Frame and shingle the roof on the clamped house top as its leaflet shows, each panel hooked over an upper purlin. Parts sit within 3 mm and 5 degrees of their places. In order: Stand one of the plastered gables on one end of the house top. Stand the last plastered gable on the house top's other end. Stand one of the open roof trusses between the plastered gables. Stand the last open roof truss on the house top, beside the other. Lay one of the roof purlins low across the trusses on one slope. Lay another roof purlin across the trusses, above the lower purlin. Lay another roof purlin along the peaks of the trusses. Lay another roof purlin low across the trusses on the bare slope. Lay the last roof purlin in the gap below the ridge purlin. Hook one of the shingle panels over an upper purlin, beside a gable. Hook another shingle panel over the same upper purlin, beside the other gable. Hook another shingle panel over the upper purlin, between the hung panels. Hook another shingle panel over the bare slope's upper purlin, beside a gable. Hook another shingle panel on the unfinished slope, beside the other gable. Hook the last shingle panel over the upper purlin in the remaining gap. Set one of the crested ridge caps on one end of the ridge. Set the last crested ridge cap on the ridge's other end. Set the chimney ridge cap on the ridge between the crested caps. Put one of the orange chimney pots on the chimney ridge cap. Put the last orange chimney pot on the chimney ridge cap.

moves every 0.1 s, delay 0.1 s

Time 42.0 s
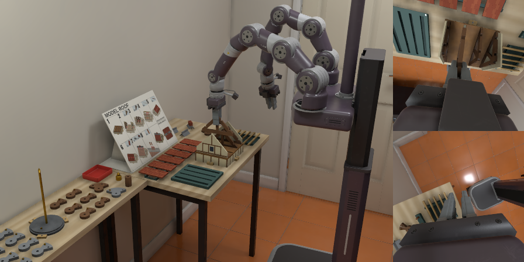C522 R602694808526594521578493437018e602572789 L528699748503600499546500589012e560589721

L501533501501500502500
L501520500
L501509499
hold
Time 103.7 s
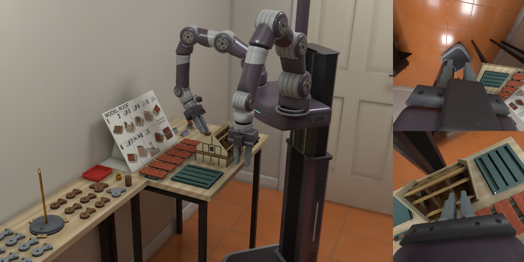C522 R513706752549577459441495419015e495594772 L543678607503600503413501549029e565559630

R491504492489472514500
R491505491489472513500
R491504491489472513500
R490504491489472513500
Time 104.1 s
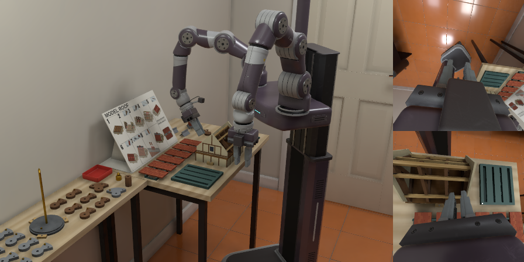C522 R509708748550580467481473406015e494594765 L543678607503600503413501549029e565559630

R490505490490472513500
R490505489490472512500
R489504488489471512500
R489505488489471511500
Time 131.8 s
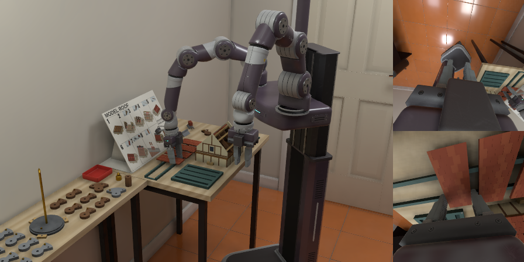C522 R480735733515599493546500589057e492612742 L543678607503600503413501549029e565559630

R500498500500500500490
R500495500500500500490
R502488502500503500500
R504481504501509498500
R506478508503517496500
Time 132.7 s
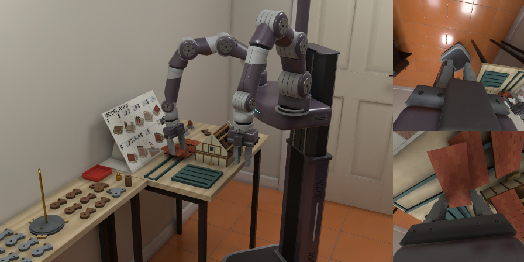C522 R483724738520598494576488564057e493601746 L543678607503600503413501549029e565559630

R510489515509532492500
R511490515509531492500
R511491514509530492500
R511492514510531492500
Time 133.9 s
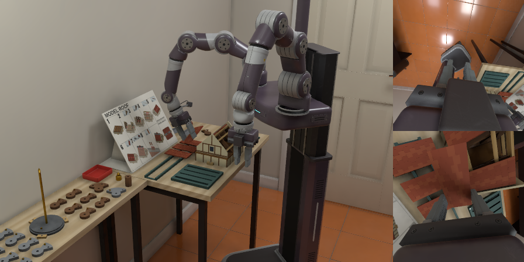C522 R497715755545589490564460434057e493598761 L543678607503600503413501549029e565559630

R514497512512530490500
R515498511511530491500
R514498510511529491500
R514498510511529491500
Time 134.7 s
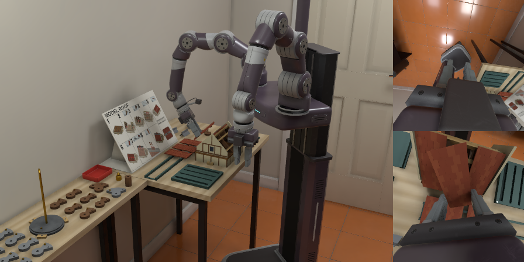C522 R508714764553581476479485403057e495601775 L543678607503600503413501549029e565559630

R514505503508520494500
R510504501505513496500
R505501501503506498500
R502500500
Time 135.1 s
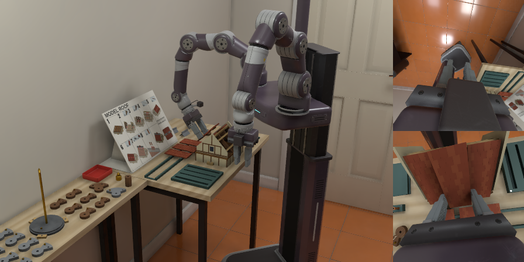C522 R513716765553579470454497411057e496603778 L543678607503600503413501549029e565559630

hold
hold
hold
R501499500500500501500
R502500500502499501500e496497497 Le500500501
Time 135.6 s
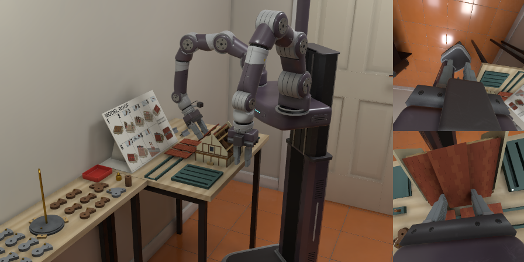C522 R513716765553579471454498411057e496603778 L543678607503600503413501549029e565559630

R504502499505497501500
R505503498506497501500
R505503498505498502500
R504502499503499502500
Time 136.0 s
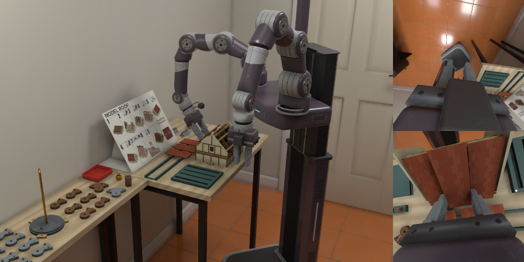C522 R514717764553582477457503410057e495602775 L543678607503600503413501549029e565559630

R504502499502500502500
R503501499501500503500
R502501499
R500500498
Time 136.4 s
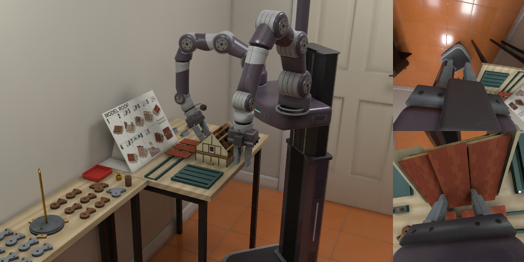C522 R515718764550584480457504410057e495601774 L543678607503600503413501549029e565559630

R501500499499501501500
R501500500498502502500
R502501501498503502500
R502501500498502502500
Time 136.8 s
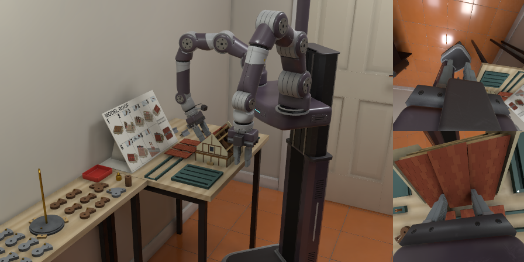C522 R515719763548585477456501410057e496601776 L543678607503600503413501549029e565559630

hold
R500500500500500501500
hold
R501500500
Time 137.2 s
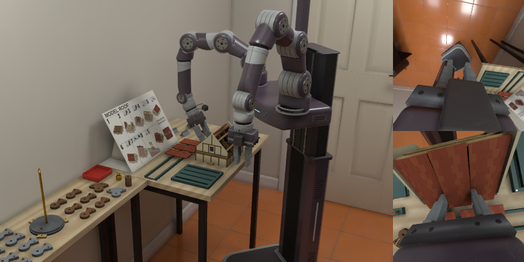C522 R515719763546585476454500411057e496601776 L543678607503600503413501549029e565559630

hold
hold
R501499500500500500510
R501499500500500500509
hold
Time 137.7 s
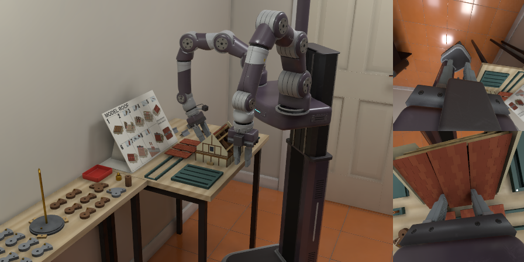C522 R515719763547585476455500411067e496601776 L543678607503600503413501549029e565559630

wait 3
R500499500
R495495503500500501500
R488490506500499502500
R475483509499494506500
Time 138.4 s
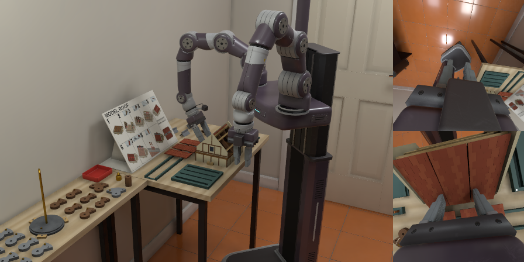C522 R514718764546586476455499411066e496599776 L543678607503600503413501549029e565559630

R461478511498488511500
R450476512498483516500
R447478511498480519500
R453481509498481518500
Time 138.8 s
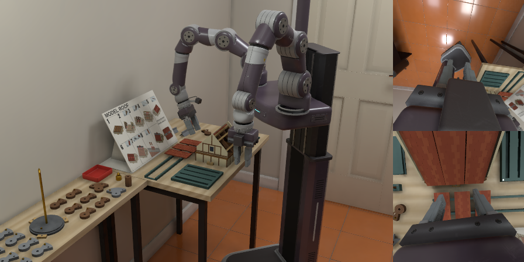C522 R496710769534592481473490404066e498590774 L543678607503600503413501549029e565559630

R464485506498485514500
R479491504499491508500
hold
hold
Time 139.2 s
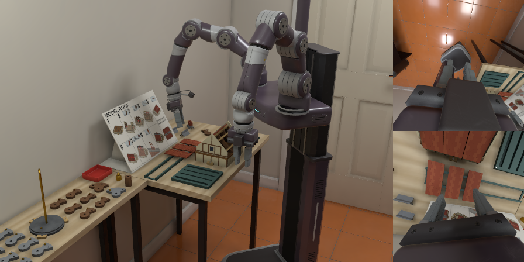C522 R483705771522596484494485401066e499586773 L543678607503600503413501549029e565559630

hold
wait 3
R502500499
hold
R501499500
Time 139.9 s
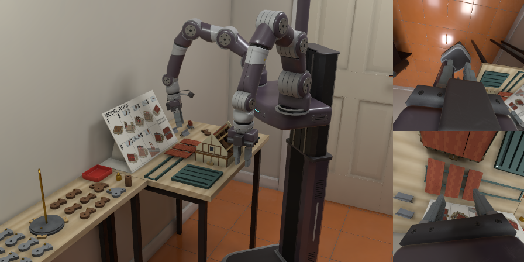C522 R483705771521596484493485401066e499586773 L543678607503600503413501549029e565559630

hold
hold
B496498503
B487495509
B476490517
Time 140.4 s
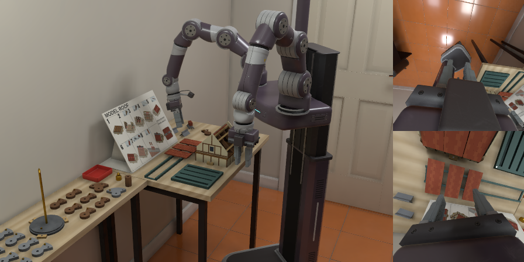C522 R483705770522596485494486401066e500586774 L545678607503600504412501548029e568559631

B466485524
B457480530
B450477535
B444474540
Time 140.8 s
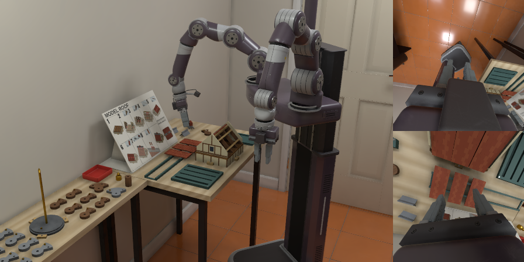C522 R494705774523596486503485401066e509586778 L569678616502600504409501541029e589559642

B440472543
B439471545
B439471544
B440472543
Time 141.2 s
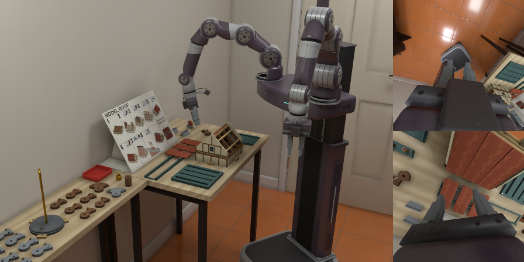C522 R507705780524596489515485402066e522586786 L601678633502600504404501529029e618559661

B444474540
B450477536
B458481530
B467485524
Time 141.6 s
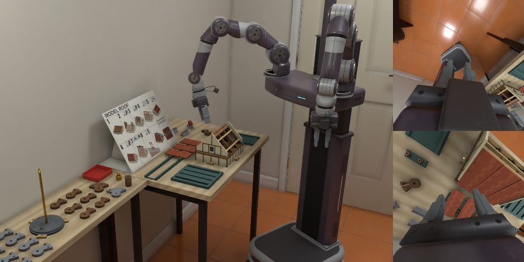C522 R518705787525596492526485404066e531586793 L627677651501600504402501519029e640559679

B477490516
B488495509
hold
hold
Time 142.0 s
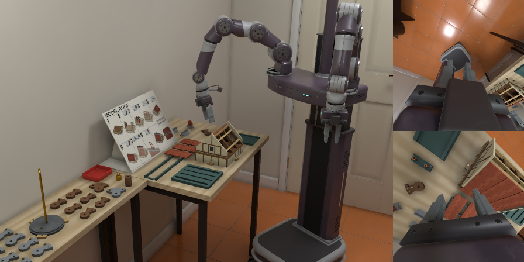C522 R520705789525596493529485405066e534586796 L634677656501600504401501515029e646559685

hold
hold
hold
hold
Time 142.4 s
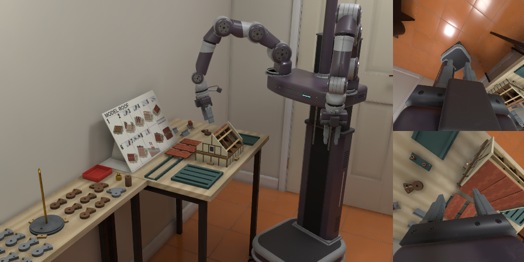C522 R520705788526596493529485405066e534586796 L634678655502600504401501515029e646559685

hold
hold
hold
hold
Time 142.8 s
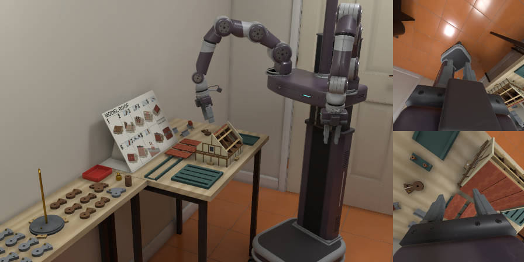C522 R520705788526596493529485405066e534586796 L634678655502600504401501515029e646559685

R499500499498493501500
R497502496497485502500
R494504493495477503500
R492505491494471503500
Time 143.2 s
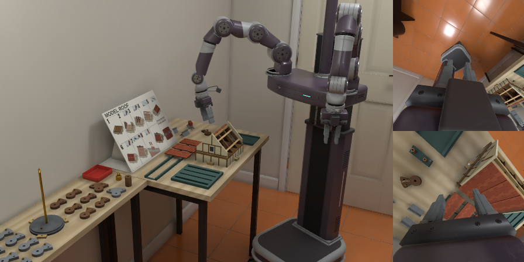C522 R518706786525597494547482413066e534588794 L634677656501600504401501515029e646559685

R491505490494469504500
R491505490494468504500
R491505490493468504500
R491505490493469504500
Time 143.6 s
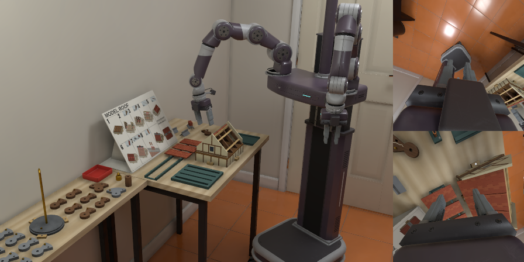C522 R514709782523597495581479445066e533591791 L634678655501600504401501515029e646559685

R492506490494469504500
R491505489494469504500
R491506489494468504500
R491506489493468504500
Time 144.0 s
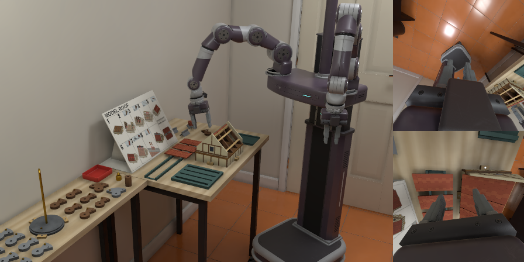C522 R510711777520598496597480489066e532594787 L634678656501600504401501515029e646559685

R492506490494468504500
R492506490494469503500
R492507489494469504500
R492508488494468504500
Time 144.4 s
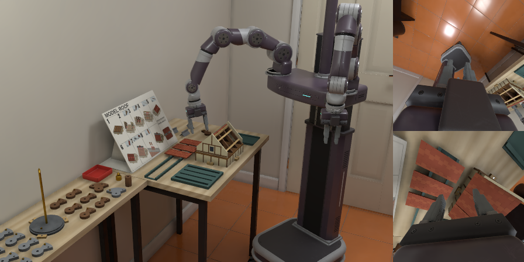C522 R506715773517598496592485535066e531598785 L634678656501600504401501515029e646559685

R494510488494468504500
R495512488494468503500
R497516486494469503500
R499519486494470504500
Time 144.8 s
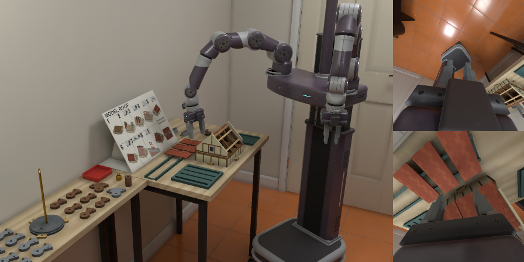C522 R504720767515599495567493574066e531605781 L634678656501600504401501515029e646559685

R502519488495476503500
R503516491496483502500
R502509495
R501503499499498501500
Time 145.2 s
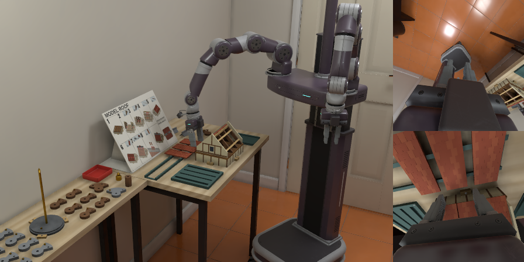C522 R505727763515599493545499589066e531611779 L634678655501600504401501515029e646559685

hold
hold
hold
hold
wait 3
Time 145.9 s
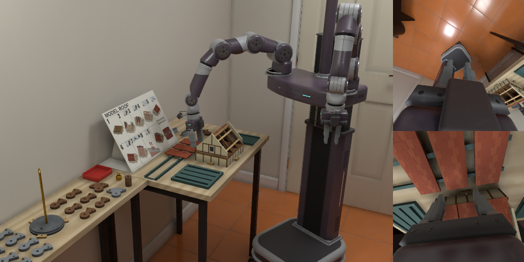C522 R505727763514599493545500589066e531611779 L634678655501600504401501515029e646559685

R501510500
R502521499500500499500
R503520500
R501511500
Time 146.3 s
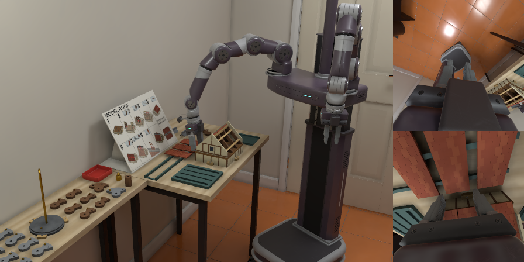C522 R505733763515599493545499589066e530617779 L634678655501600504401501515029e646559685

R501506501
R501504500
hold
hold
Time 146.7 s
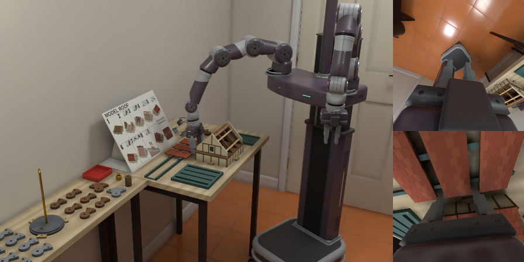C522 R505736763515599493545499589066e530619779 L634678656501600504401501515029e646559685

R501499501
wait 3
R501499500500500500460
R501499500500500500460
R501499501500500500460
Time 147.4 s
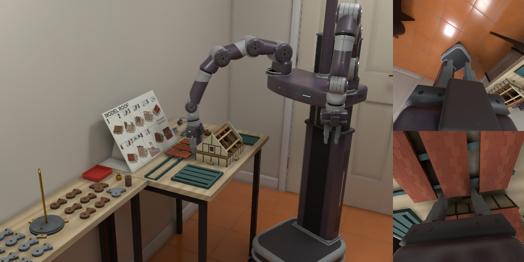C522 R505735763515599493545499589057e530619779 L634678655501600504401501515029e646559685

R500499501500500500490
R500498501500500500490
R501496500500500500490
R501487500500500501500
R500474500501500503500
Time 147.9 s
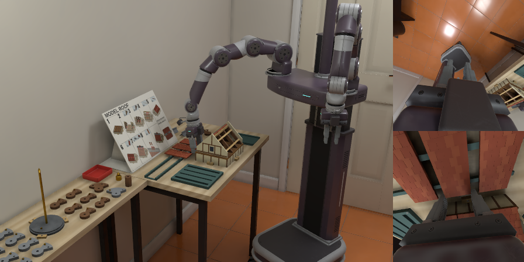C522 R505735763515599493545499589057e530617779 L634678656502600504401501515029e646559685

R501462497503500505500
R506454494506500506500
R512450489507501507500
R517450484507501508500
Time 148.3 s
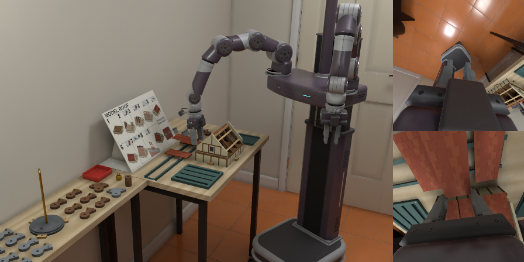C522 R506718761506600498546499589057e536598774 L634678656502600504401501515029e646559685

R523454481507500509500
R527458478507500509500
R531465476506500509500
R535473473507500509500
